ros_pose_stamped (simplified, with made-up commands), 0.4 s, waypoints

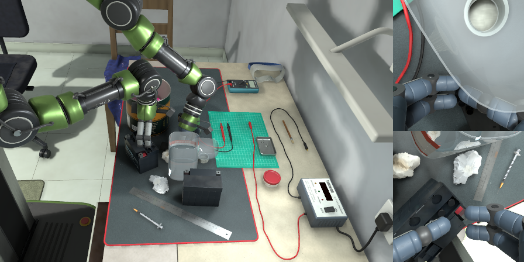R 450 40 107, -1 -41 -91, -3 -91 41, 15, tips 0 -17 130, 12 15 130, -12 15 130. L 583 144 5, 0 0 -100, -54 -84 0, 0, tips 0 9 130, 12 -7 131, -12 -9 131. Base. Camera 555 -709 862, 5 74 -67, 100 0 7
right_pose: {position: {x: 0.4496, y: 0.0403, z: 0.1068}, orientation: {x: 0.978, y: -0.015, z: -0.001, w: 0.207}}
right_gripper: {position: 0.0151}
right_thumb: {thumb_x: 0.0000, thumb_y: -0.0174, thumb_z: 0.1297}
right_index: {index_x: 0.0115, index_y: 0.0150, index_z: 0.1305}
right_middle: {middle_x: -0.0115, middle_y: 0.0147, middle_z: 0.1304}
left_pose: {position: {x: 0.5827, y: 0.1441, z: 0.0049}, orientation: {x: -0.959, y: 0.283, z: 0.000, w: 0.001}}
left_gripper: {position: 0.0000}
left_thumb: {thumb_x: 0.0000, thumb_y: 0.0088, thumb_z: 0.1302}
left_index: {index_x: 0.0115, index_y: -0.0067, index_z: 0.1308}
left_middle: {middle_x: -0.0115, middle_y: -0.0086, middle_z: 0.1312}
base: {forward: 0.0000, left: 0.0000, turn_left: 0.000}

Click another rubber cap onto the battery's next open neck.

right_pose: {position: {x: 0.4494, y: 0.0409, z: 0.1195}, orientation: {x: 0.978, y: -0.014, z: -0.001, w: 0.207}}
right_gripper: {position: 0.0146}
right_thumb: {thumb_x: 0.0000, thumb_y: -0.0167, thumb_z: 0.1297}
right_index: {index_x: 0.0115, index_y: 0.0146, index_z: 0.1304}
right_middle: {middle_x: -0.0115, middle_y: 0.0148, middle_z: 0.1303}
left_pose: {position: {x: 0.5824, y: 0.1442, z: 0.0045}, orientation: {x: -0.959, y: 0.283, z: 0.000, w: 0.001}}
left_gripper: {position: 0.0006}
left_thumb: {thumb_x: 0.0000, thumb_y: 0.0055, thumb_z: 0.1273}
left_index: {index_x: 0.0115, index_y: -0.0047, index_z: 0.1290}
left_middle: {middle_x: -0.0115, middle_y: -0.0049, middle_z: 0.1287}
base: {forward: 0.0001, left: 0.0000, turn_left: 0.000}
